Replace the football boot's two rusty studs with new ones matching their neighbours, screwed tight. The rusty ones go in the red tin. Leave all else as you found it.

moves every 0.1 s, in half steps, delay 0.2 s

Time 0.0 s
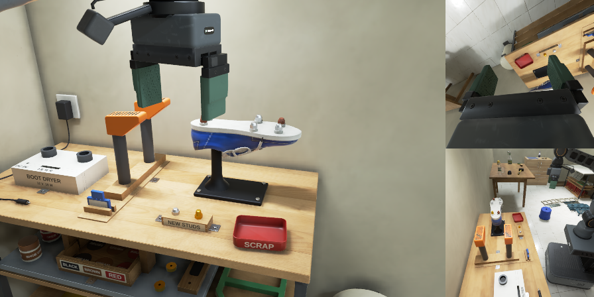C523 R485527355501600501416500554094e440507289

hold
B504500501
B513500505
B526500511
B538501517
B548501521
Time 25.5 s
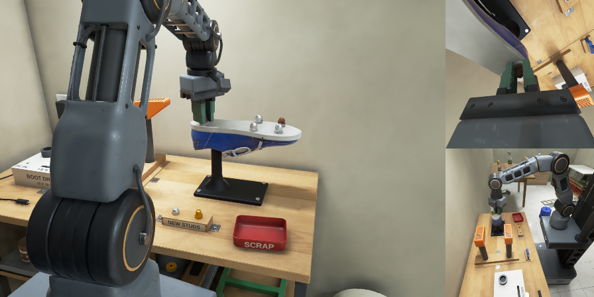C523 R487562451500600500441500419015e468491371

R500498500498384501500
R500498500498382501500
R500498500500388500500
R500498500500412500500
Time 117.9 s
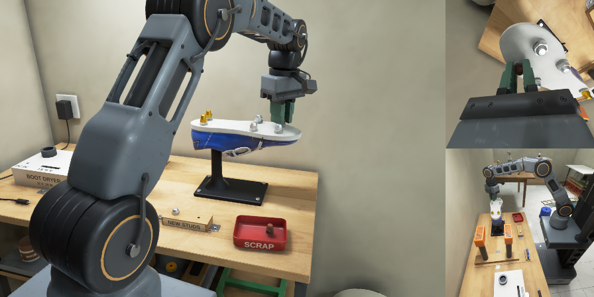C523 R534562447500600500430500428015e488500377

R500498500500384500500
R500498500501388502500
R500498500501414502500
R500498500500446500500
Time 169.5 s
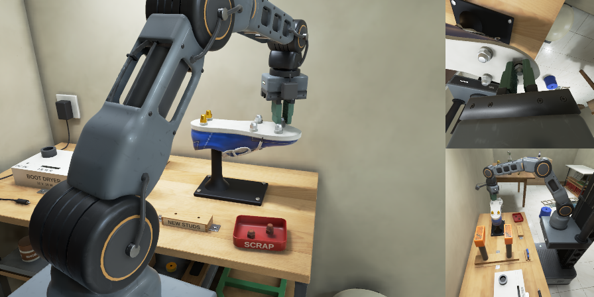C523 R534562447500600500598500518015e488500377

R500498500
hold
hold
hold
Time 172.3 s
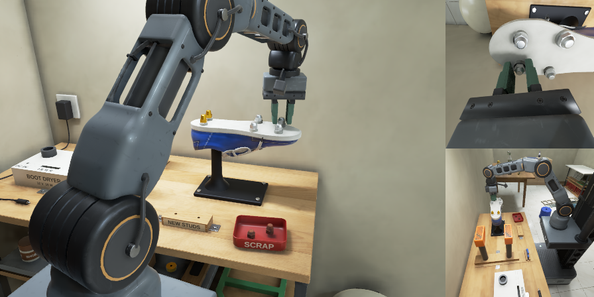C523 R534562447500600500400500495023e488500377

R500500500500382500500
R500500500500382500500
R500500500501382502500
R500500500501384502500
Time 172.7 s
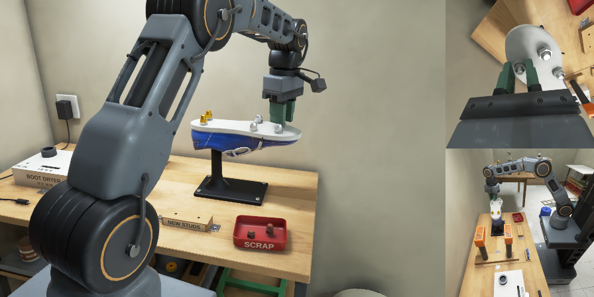C523 R534562447500600500450500414023e488500378

R502500499500382500500
R500500500500386500500
R500500500501414502500
R500500500501446502500
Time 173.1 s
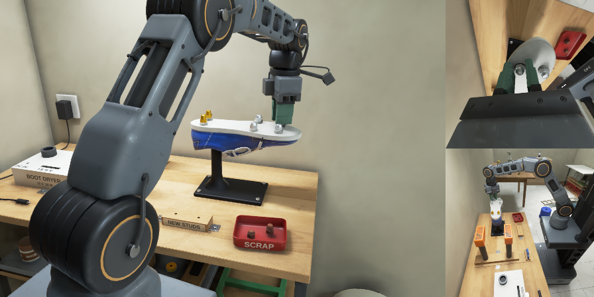C523 R534562447500600500524500403023e488500377

R500500500500474500500
hold
hold
hold
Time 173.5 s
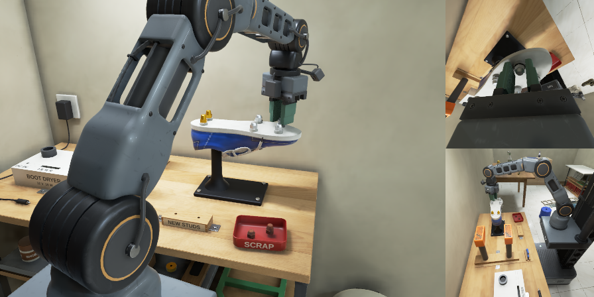C523 R534562447500600500564500423023e488500378

R500500500500500500477
hold
hold
hold
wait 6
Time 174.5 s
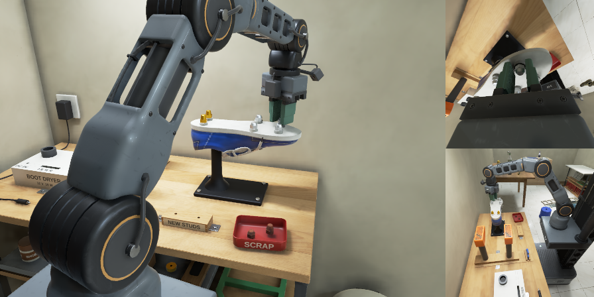C523 R534562447500600500565500424019e488500378

R500500500500514500500
R500500500500540500500
R500500500500570500500
R500500500500596500500
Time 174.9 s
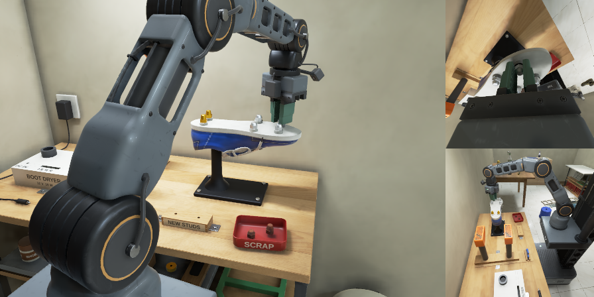C523 R534562447500600500562500421015e488500378

R500500500499612498500
R500500500499618498500
R500500500499616498500
R500500500499618498500
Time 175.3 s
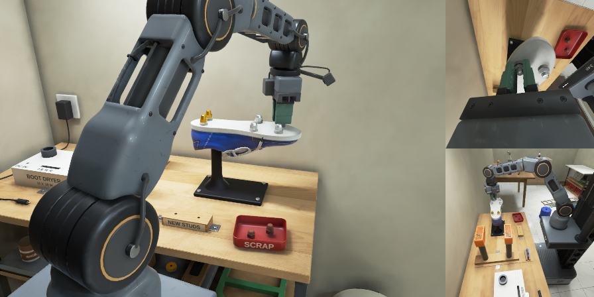C523 R534562447500600500500500400015e488500377

R500500500499616498500
R500500500499616498500
R500500500499618498500
R500500500499618498500
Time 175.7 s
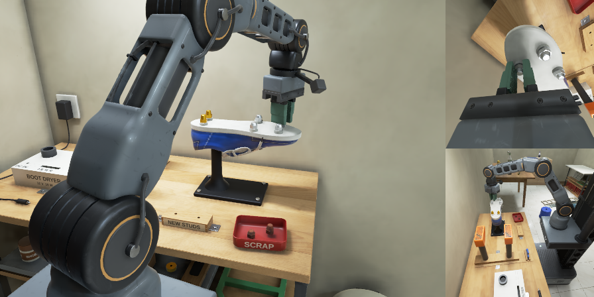C523 R534562447500600500417500445015e488500377

R500500500499618498500
R500500500500618500500
R500500500500616500500
R500500500499616498500
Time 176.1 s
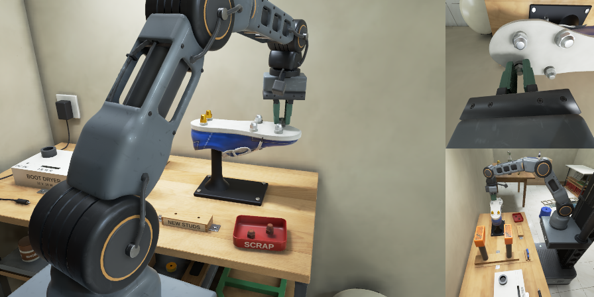C523 R534562447500600500402500519015e488500377

R500500500499618498500
R500500500500618500500
R500500500500618500500
R500500500500618500500
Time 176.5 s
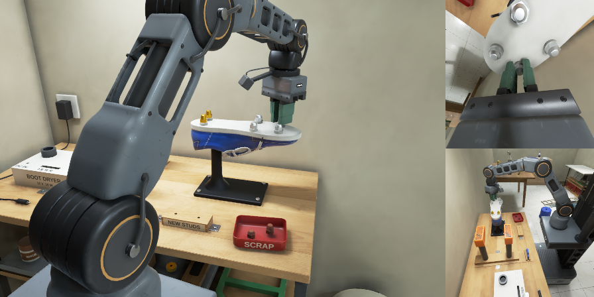C523 R534562447500600500452500588015e488500377

R500500500499618498500
R500500500497618500500
R500500500500618500500
R500500500500618500500
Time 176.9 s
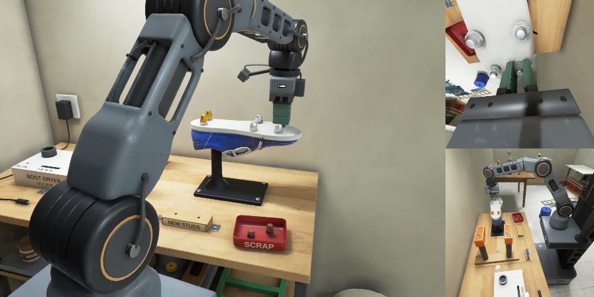C523 R534562447500600500537499593015e488500377

R500500500500600500500
R500500500500570500500
R500500500500540500500
R500500500500518500500
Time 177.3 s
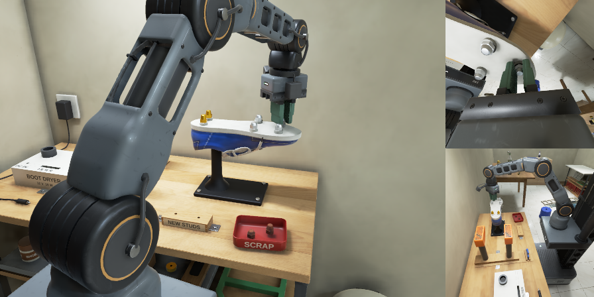C523 R534562447500600501593500536015e488500377

hold
hold
R500500500500498500510
R500500500500498500508
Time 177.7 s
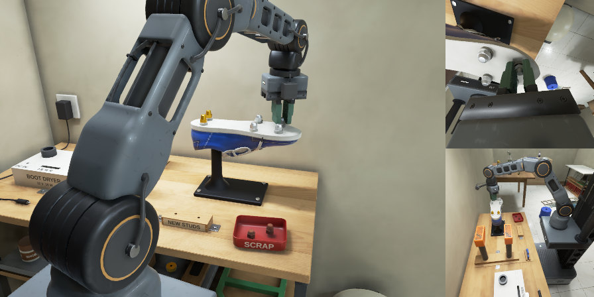C523 R534562447500600501598500518015e488500377

hold
hold
hold
hold
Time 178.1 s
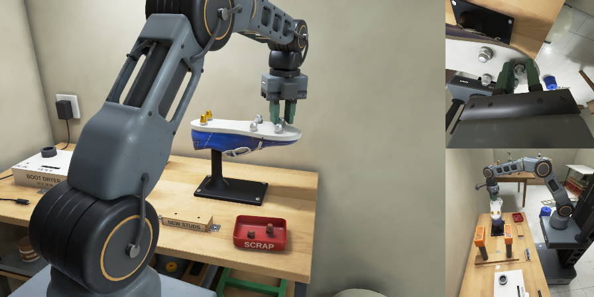C523 R534562447500600501598500518025e488500377

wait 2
R500500500500474500500
R500500500500444500500
R500500500500414500500
R500500500500394500500
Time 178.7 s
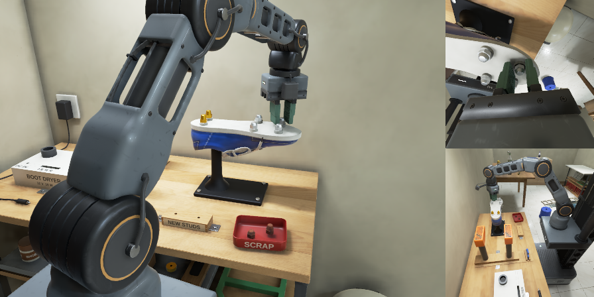C523 R534562447500600501595500531023e488500377

R500500500500384500500
R500500500500382500500
R500500500501382502500
R500500500501382502500
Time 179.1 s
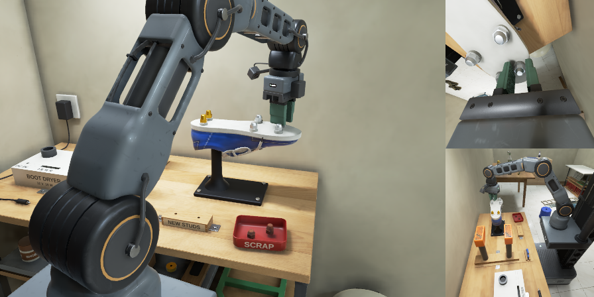C523 R534562447500600500554500584023e488500377

R502500499500382500500
R500500500500384500500
R500500500500382500500
R500500500500382500500
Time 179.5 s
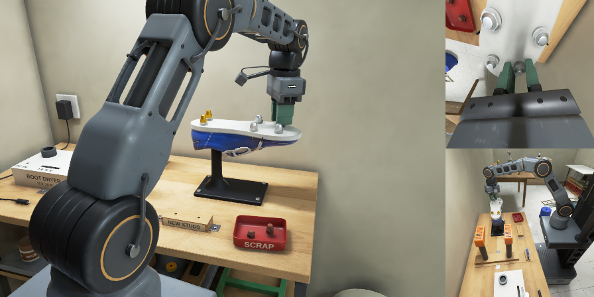C523 R534562447500600501470500595023e488500377

R500500500500382500500
R500500500501382502500
R500500500501384502500
R500500500500384500500
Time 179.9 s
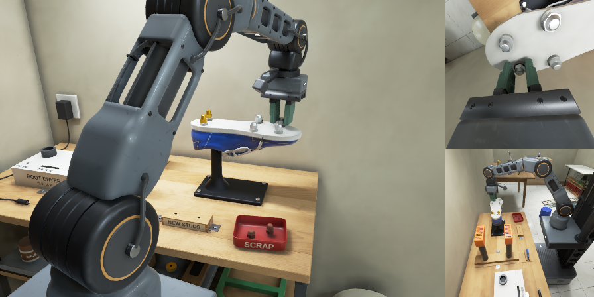C523 R534562447500600500407500537023e488500377

R500500500500384500500
R500500500500382500500
R500500500500382500500
R500500500500384500500
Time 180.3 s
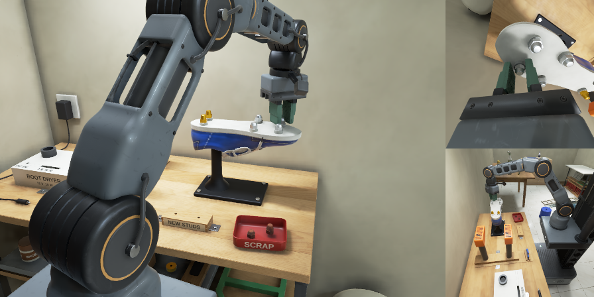C523 R534562447500600500412500453023e488500377

R500500500501384502500
R500500500501384502500
R500500500501382502500
R500500500500388500500
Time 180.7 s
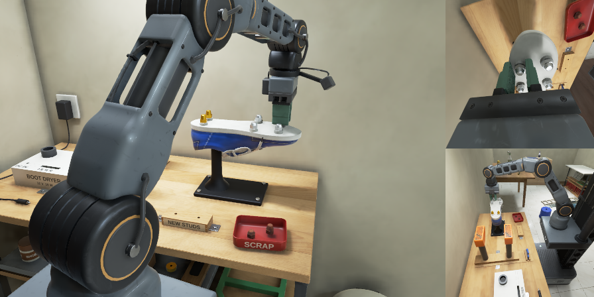C523 R534562447500600500480500402023e488500377

R500500500500414500500
R500498500500444500500
R500498500500472500500
R500500500
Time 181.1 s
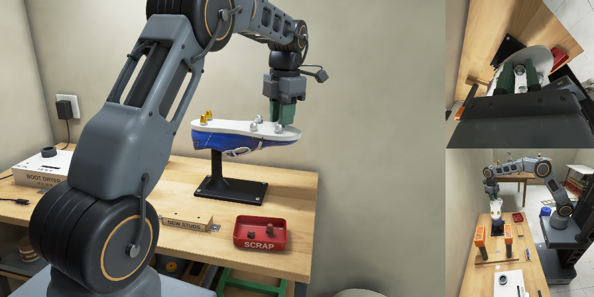C523 R534562447500600500555500416023e488500378

hold
hold
R500500500500500500477
hold
hold
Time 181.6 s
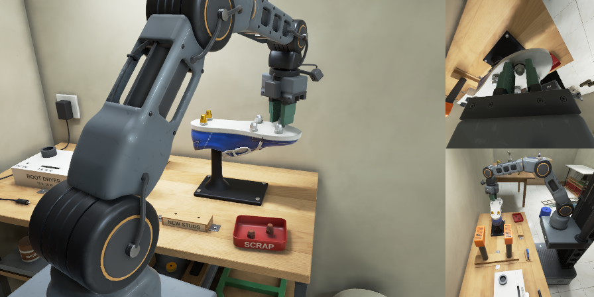C523 R534562447500600500565500424023e488500378

hold
hold
R500500500
R500500500501506502500
R500500500501528502500
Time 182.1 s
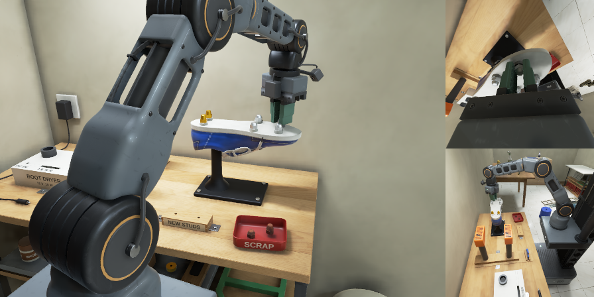C523 R534562447500600500565500424015e488500378

R500500500500554500500
R500500500500582500500
R500500500500602500500
R500500500499608498500
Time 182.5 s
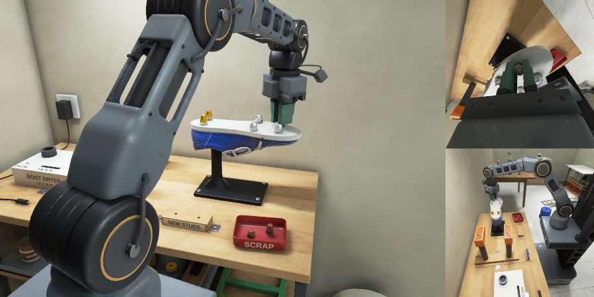C523 R534562447500600500548500412015e488500377

R500500500499610498500
R500500500499610498500
R500500500499612498500
R500500500499610498500
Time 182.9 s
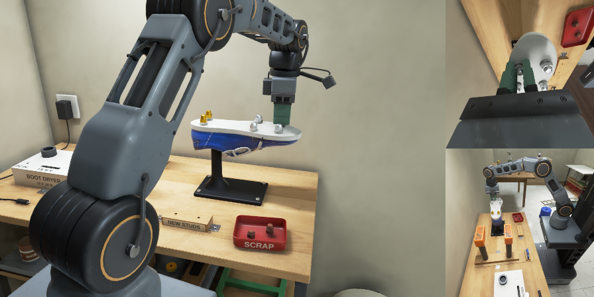C523 R534562447500600501472500404015e488500377

R500500500499612498500
R500500500498612501500
R500500500498612501500
R500500500499612498500
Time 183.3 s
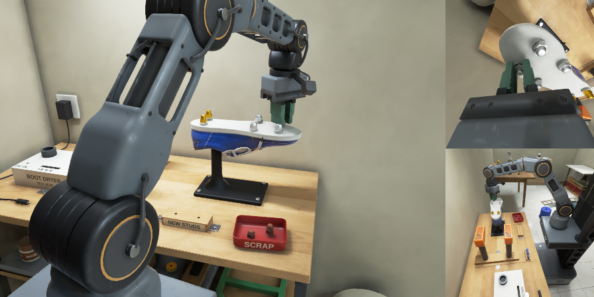C523 R534562447500600501410500457015e488500377

R500500500499612498500
R500500500500612500500
R500500500500612500500
R500500500498612501500
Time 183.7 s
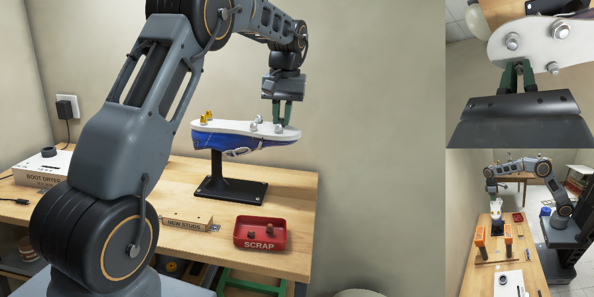C523 R534562447500600500412500547015e488500377

R500500500498612501500
R500500500499610498500
R500500500499610498500
R500500500500610500500
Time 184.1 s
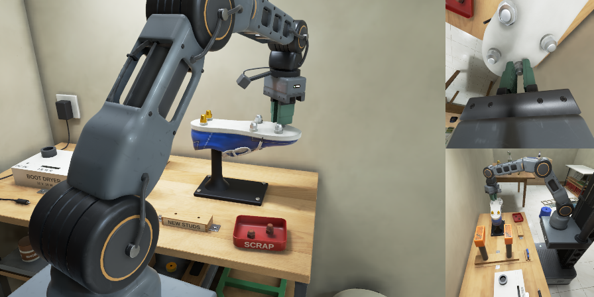C523 R534562447500600500466499594015e488500377

R500500500500608500500
R500500500497592500500
R500500500497574500500
R500500500500558500500
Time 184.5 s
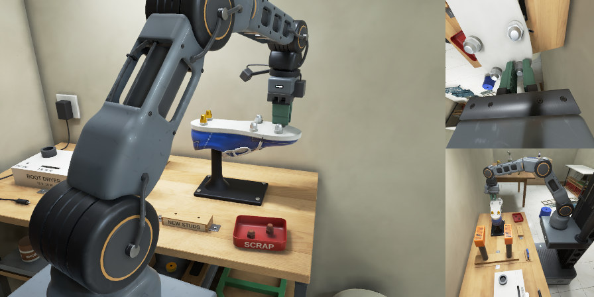C523 R534562447500600501546499589015e488500377

R500500500500546500500
R500500500500542500500
R500500500500540500500
R500500500500532500500
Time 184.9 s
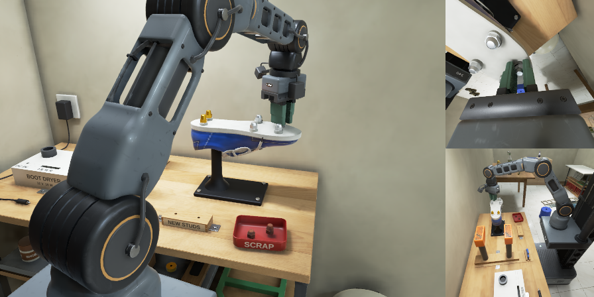C523 R534562447500600500583500556015e488500377

R500500500500520500500
R500500500500496500500
hold
hold
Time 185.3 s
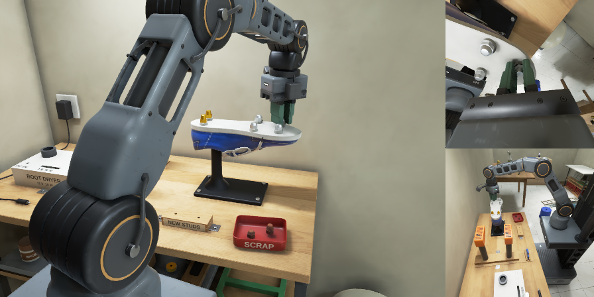C523 R534562447500600501591500541015e488500377

hold
hold
R500500500500500500510
R500500500500500500508
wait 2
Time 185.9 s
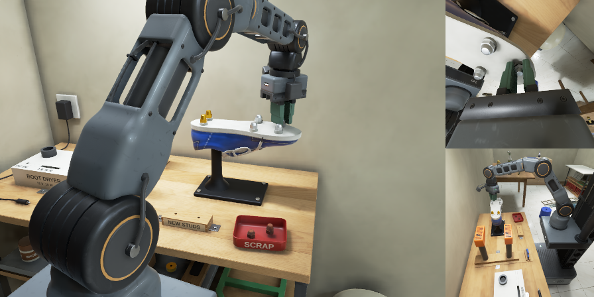C523 R534562447500600501589500545015e488500377

hold
hold
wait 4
R500490500
R500480500
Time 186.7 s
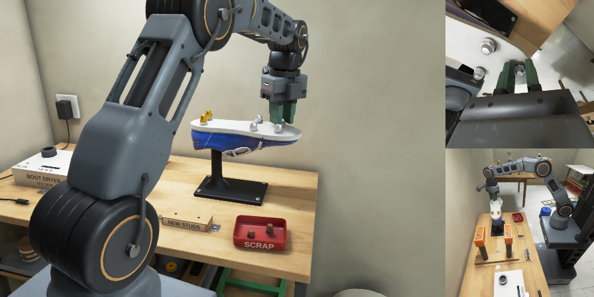C523 R534562447500600501589500545023e488500377

R500468500
R500464500
R500476500
hold
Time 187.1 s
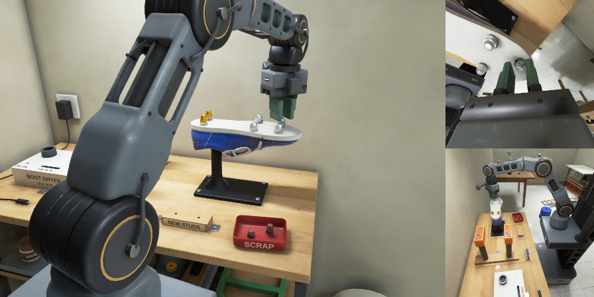C523 R534558447500600501589500545023e487500377

hold
hold
R499480498500500500540
R498458494500500500540
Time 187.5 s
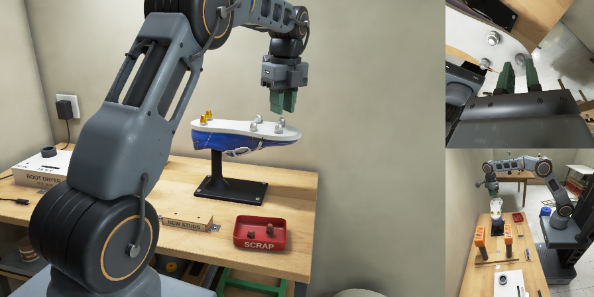C523 R534555447500600501589500545023e487499377

R487438479500500500540
R474430461500500500540
R459436438500500500540
R447448421500500500540
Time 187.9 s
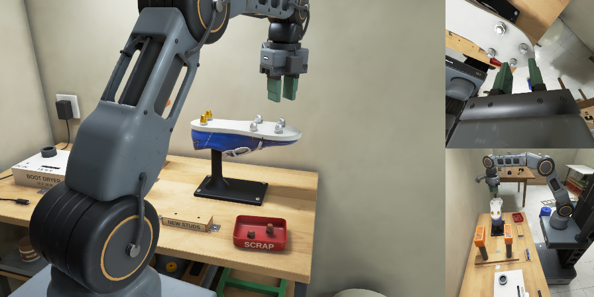C523 R531544443500600501589500545041e484495372

R449460423500500500540
R455472436498500501536
R467482452
R477486467
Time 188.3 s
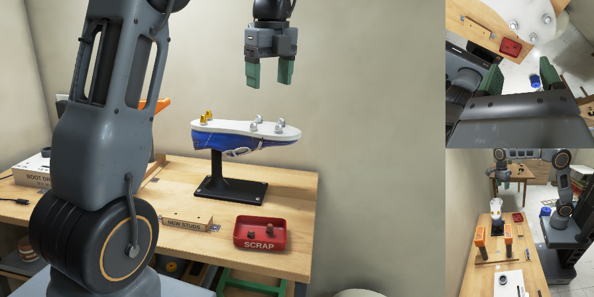C523 R522535429500600501589499545072e476487359

R490492482
R495496491
hold
hold
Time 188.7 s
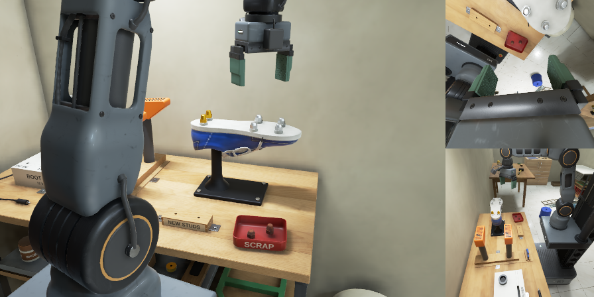C523 R518532422500600501589500545094e471484352

hold
hold
hold
hold
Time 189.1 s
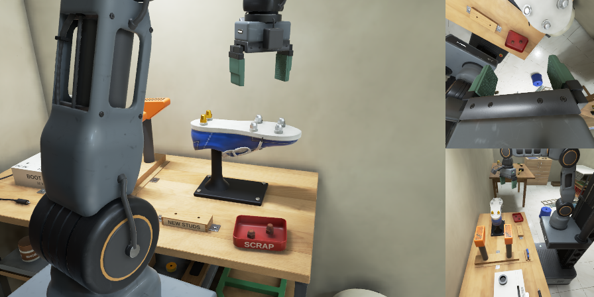C523 R518532422500600500589500545094e471484352

hold
hold
hold
hold
